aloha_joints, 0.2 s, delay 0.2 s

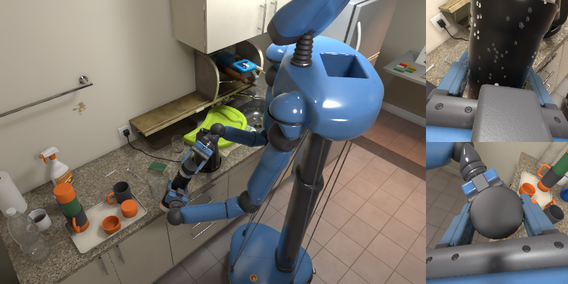R joints -27 -6 126 28 -63 124, 457 79 1155, 52 73 -45, 84 -33 43, 68. L joints 14 10 79 76 -93 -122, 520 102 1037, 18 -95 -24, -88 -4 -48, 76. Torso joints 827. Base. Camera 241 1067 2167, 8 -76 -65, -99 -11 0
[0.243, 0.166, 1.373, 1.322, -1.622, -2.131, 0.81, -0.465, -0.101, 2.202, 0.496, -1.098, 2.163, 0.73, 0.827, 0.000, 0.000, 0.000]

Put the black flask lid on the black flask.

[0.243, 0.165, 1.377, 1.322, -1.622, -2.131, 0.71, -0.410, -0.107, 2.142, 0.658, -1.047, 2.056, 0.62, 0.827, 0.000, 0.000, 0.000]
